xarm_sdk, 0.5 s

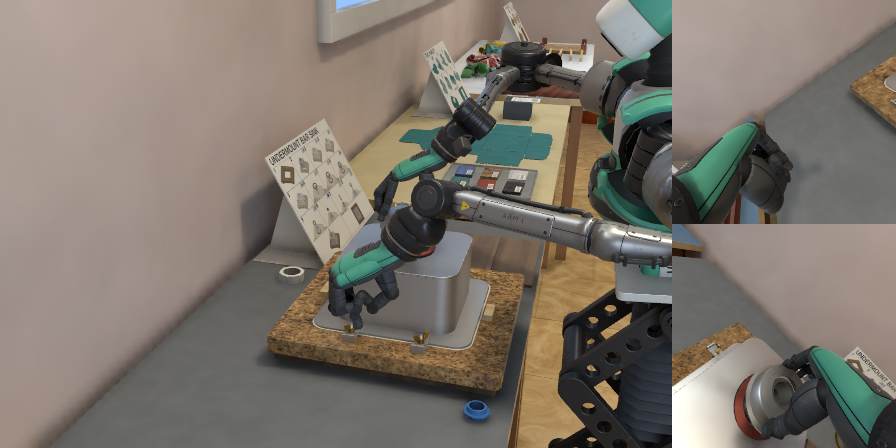R 448 -22 1004, 5 0 -100, 99 16 5, 83, tips 14 -2 125, 22 96 127, 4 95 126, -13 94 122, -28 96 107. L 421 415 1003, 1 0 -100, -100 -9 -1, 0, tips 22 -44 81, 17 -48 125, 6 -43 75, -10 -40 66, -22 -38 60. Base. Camera 167 1330 1513, 28 -89 -36, -95 -30 0
right.set_servo_cartesian([447.8, -22.2, 1004.0, 177.1, 0.7, 99.0])
right.set_gripper_position(736)
right.move_thumb(14.4, -2.4, 125.0)
right.move_index(21.6, 96.2, 127.0)
right.move_middle(3.7, 95.1, 125.9)
right.move_ring(-12.6, 94.3, 121.5)
right.move_little(-27.9, 95.6, 106.6)
left.set_servo_cartesian([420.9, 414.7, 1003.0, -179.6, -0.2, -84.9])
left.set_gripper_position(0)
left.move_thumb(21.5, -43.7, 80.5)
left.move_index(17.3, -47.8, 124.5)
left.move_middle(5.8, -43.3, 74.5)
left.move_ring(-10.0, -40.5, 66.3)
left.move_little(-22.2, -38.4, 59.7)
base.move(0.0, 0.0, 0.0)

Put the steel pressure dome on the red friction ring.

right.set_servo_cartesian([447.2, -22.6, 996.2, 177.1, 0.7, 99.0])
right.set_gripper_position(603)
right.move_thumb(18.4, 46.6, 119.9)
right.move_index(19.6, 73.4, 127.9)
right.move_middle(4.8, 81.2, 124.8)
right.move_ring(-12.6, 94.1, 121.6)
left.set_servo_cartesian([420.9, 414.6, 1003.0, -179.6, -0.2, -85.0])
left.move_thumb(21.5, -43.7, 80.6)
left.move_index(17.3, -48.0, 124.6)
left.move_middle(5.8, -43.3, 74.4)
left.move_ring(-10.4, -40.2, 66.3)
left.move_little(-22.7, -38.3, 60.5)
base.move(0.0, 0.1, 0.0)
